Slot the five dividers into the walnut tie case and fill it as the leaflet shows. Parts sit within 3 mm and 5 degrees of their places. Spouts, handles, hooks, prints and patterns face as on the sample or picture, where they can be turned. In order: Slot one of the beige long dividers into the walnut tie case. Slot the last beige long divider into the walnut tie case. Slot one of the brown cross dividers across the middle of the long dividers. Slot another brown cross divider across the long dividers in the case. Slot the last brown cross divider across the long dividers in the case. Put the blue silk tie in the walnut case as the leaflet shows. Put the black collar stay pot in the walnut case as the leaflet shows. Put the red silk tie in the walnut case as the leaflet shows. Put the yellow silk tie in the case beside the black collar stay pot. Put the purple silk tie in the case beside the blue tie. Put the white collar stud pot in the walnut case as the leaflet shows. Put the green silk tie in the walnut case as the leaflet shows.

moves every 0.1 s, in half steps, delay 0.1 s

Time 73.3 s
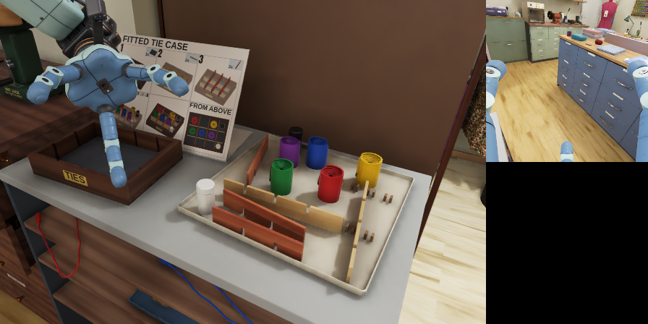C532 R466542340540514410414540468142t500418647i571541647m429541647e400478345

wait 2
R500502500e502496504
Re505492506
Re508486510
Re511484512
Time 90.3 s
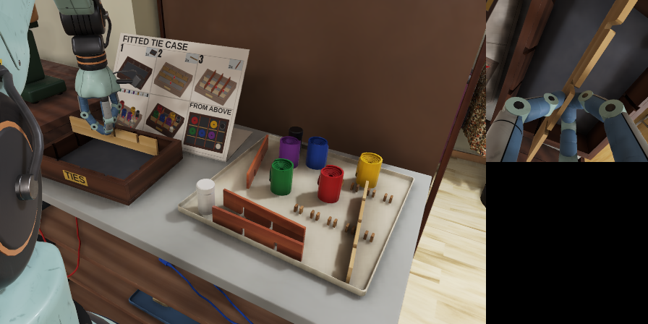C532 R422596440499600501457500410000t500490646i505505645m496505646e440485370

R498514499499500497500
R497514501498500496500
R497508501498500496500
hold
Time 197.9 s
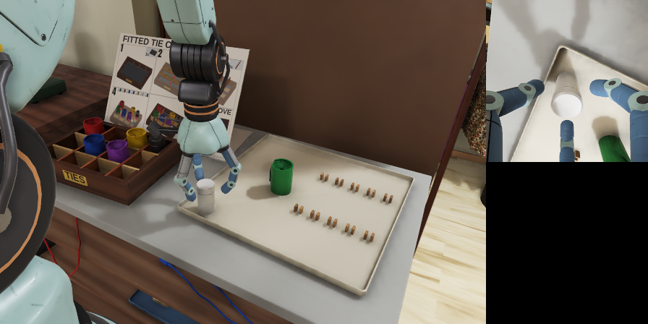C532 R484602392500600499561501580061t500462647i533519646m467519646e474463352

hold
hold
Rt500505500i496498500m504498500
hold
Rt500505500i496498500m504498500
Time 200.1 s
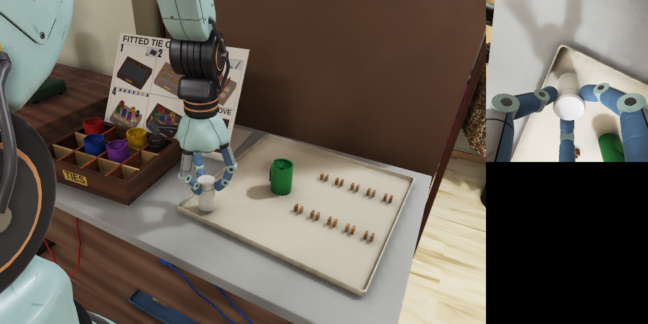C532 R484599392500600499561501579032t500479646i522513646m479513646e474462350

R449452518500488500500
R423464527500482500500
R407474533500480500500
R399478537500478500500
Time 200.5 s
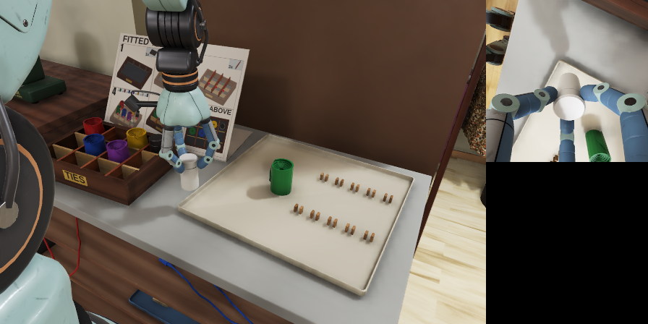C532 R474589396500600499553500585032t500479646i522513646m479513646e467456346

R400480535499478502500
R400480535499478502500
R410484532501480503500
R426492526501484503500
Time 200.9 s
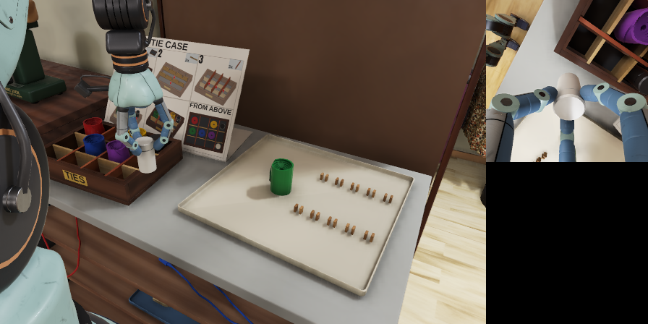C532 R451584404501600499538501592032t500479646i522513646m479513646e456456347

R449504518500490500500
R473520511500494500500
R489524505
hold
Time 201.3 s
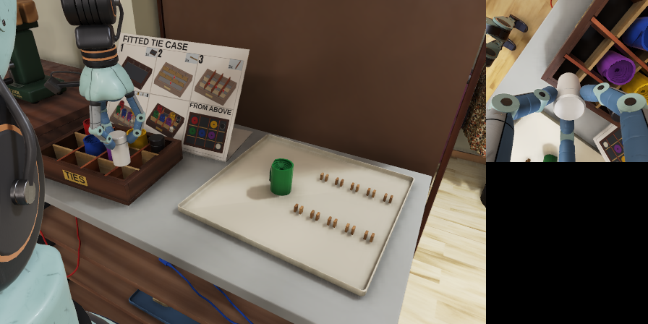C532 R439585408501600499530501595032t500479646i522513646m479513646e450459350

R500502500502500501500
hold
hold
R498512496
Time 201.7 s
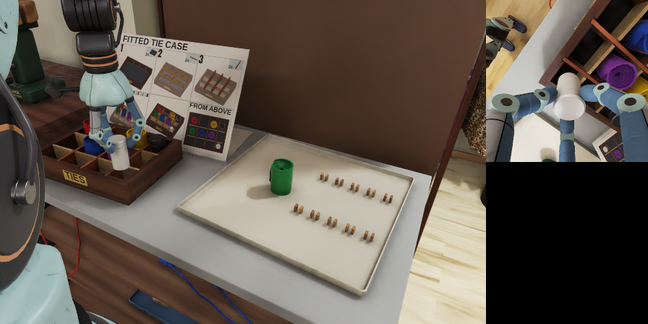C532 R439587408500600499530501595032t500479646i522513646m479513646e450460351

R497526493501500498500
R498538496
R501544498
R502540501
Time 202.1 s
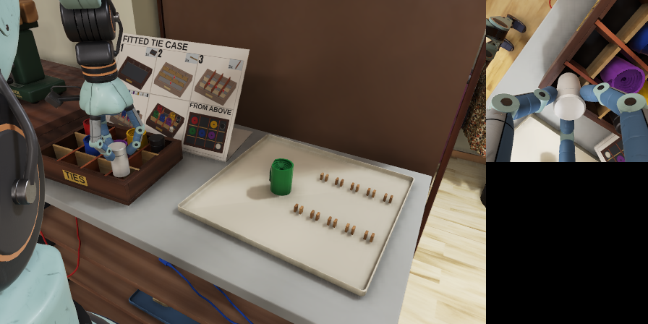C532 R438592407501600500530500595032t500479646i522513646m479513646e449462354

R500534500
R500526500
R500518500
R500510500
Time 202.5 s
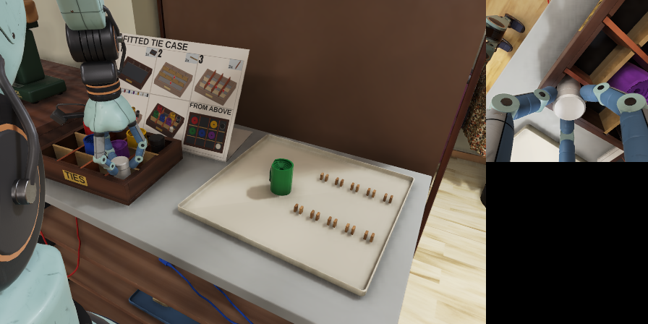C532 R439600407501600500530500595032t500479646i522513646m479513646e448467358

hold
hold
Rt500506498i492496497m508495496
R500502500t500502499i497499499m503498499
R500500500t500499500i501501500m499501500
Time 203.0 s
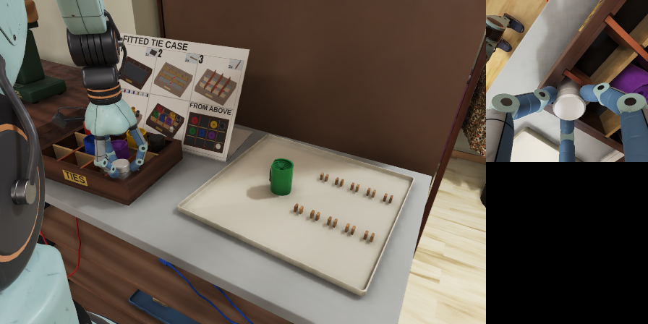C532 R439601407501600500530500595032t500479646i522513646m479513646e448467359

Rt500497500i503502500m497502500
Rt500495500i504502500m496502500
Rt500488500i508504500m492504500
Rt500491500i505502500m495503500
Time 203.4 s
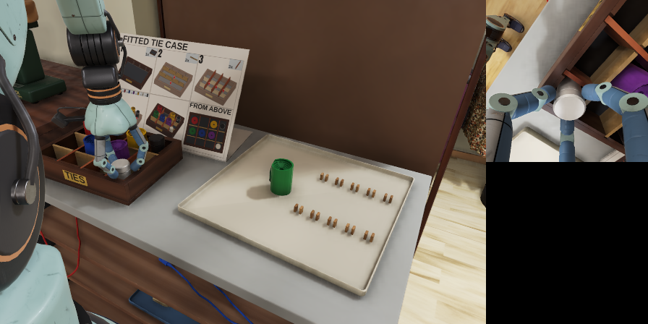C532 R439601407501600500530500595038t500476647i524515646m476514646e448467359

Ri502501500m497502500
R500496500t500494500i503502500m496502500
R500480500t500494500i504502500m495502500
R501462498m496502500
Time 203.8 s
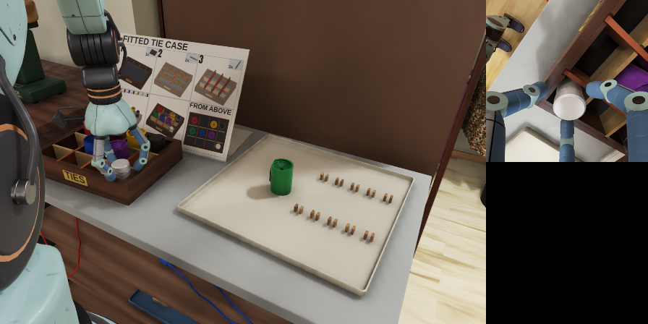C532 R439601407501600500530500595051t500467647i529517646m471517647e448467358

R513450499
R530446502500504500500
R559458502500508500500
R584476502498510499500
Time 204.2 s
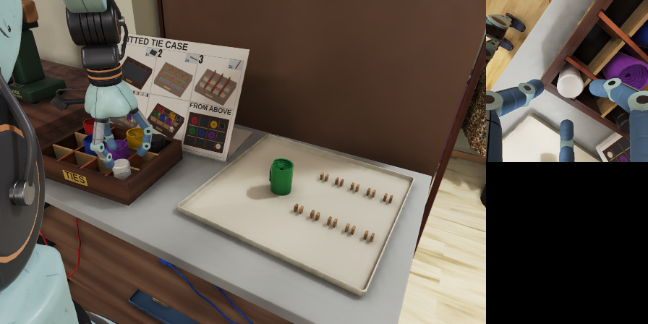C532 R442591407501600500531500595060t500461647i533519646m467519647e451461353

R600492503498512499500
R604500504500512500500
R604506504500512500500
R603508503500512500500
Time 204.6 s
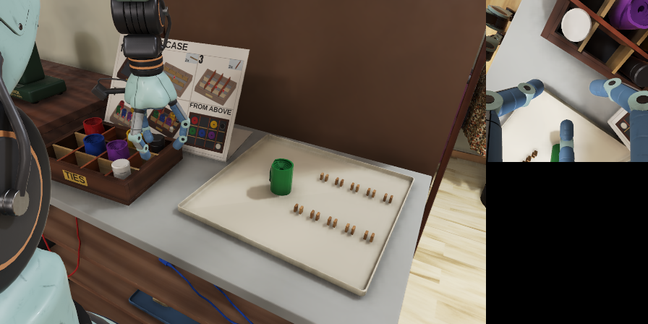C532 R462588408500600499539500592061t500461647i533519646m467519647e461460351

R603510503500512500500
R604510501501512498500
R604508501501512498500
R603508503500512500500
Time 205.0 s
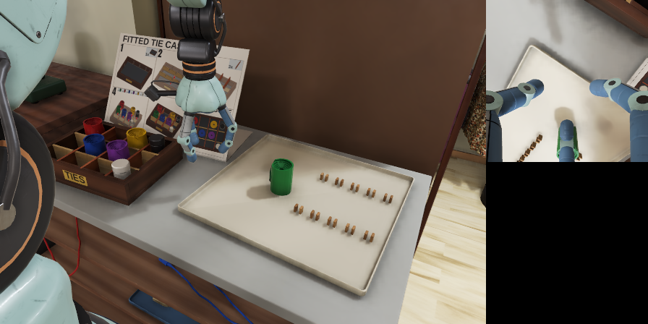C532 R485590409500600500547501588061t500461647i533519646m467519647e472463352

R603508503500512500500
R603508503499512497500
R595508503499512497500
R584508502500510500500
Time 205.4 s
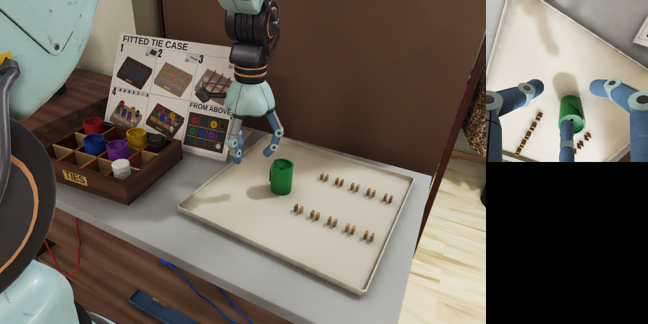C532 R508591410499600499555501583061t500461647i533519646m467519647e484468353

R562504502501508498500
R540504501501506498500
R519502501
hold
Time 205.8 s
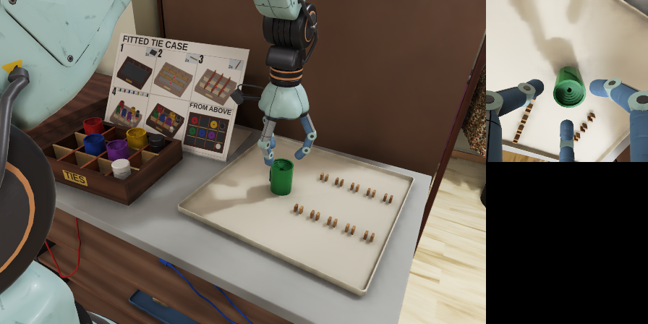C532 R522593410499600500560501580061t500461647i533519646m467519647e491473353

R500500500
hold
R500502500
R500512500
R500524500
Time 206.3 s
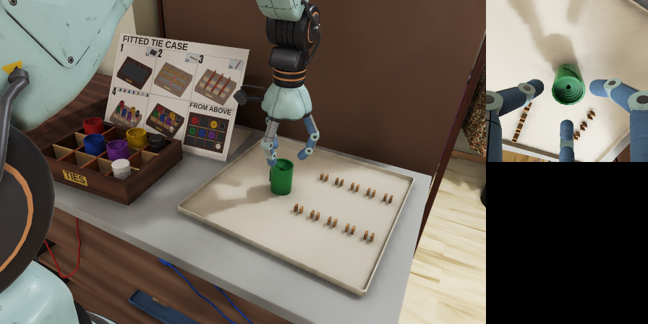C532 R523593410500600500561500580061t500461647i533519646m467519647e491473353

R502532501
R502532501
R500530500
R500524500
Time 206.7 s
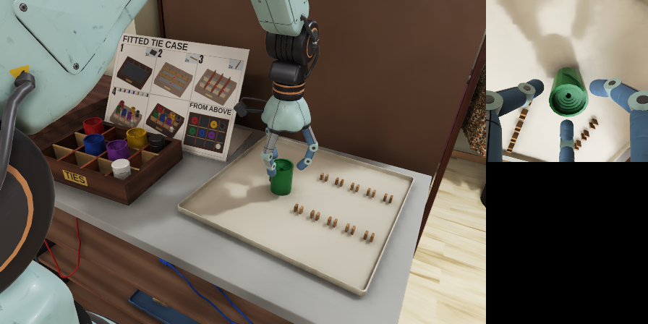C532 R523600410500600500561500580061t500461647i533519646m467519647e493477356

R498514499
hold
hold
Rt500506500i495497500m505497500
Rt500501500i499499500m502499500
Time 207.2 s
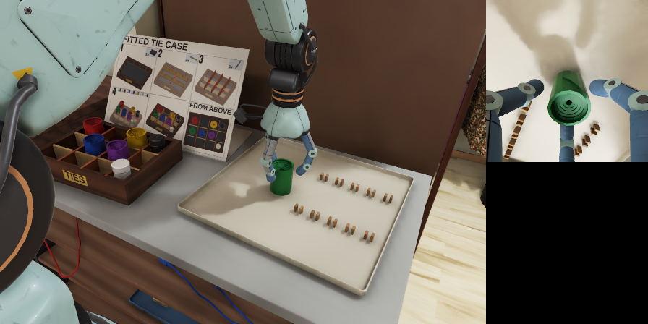C532 R523602410500600500561500580061t500461647i533519646m467519647e493479357

Rt500501500i499499500
Rt500505500i496498500m504498500
Rt500505500i496498500
Rt500505500m504498500
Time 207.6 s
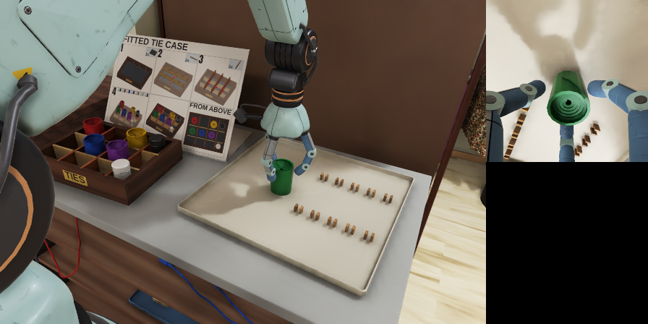C532 R523602410500600500561500580055t500464647i531517646m470517647e493479357

Rt500505500i496498500m505498500
Ri496498500m504498500
Rt500501500i499499500m501500500
Rt500502499i498499499m502499499
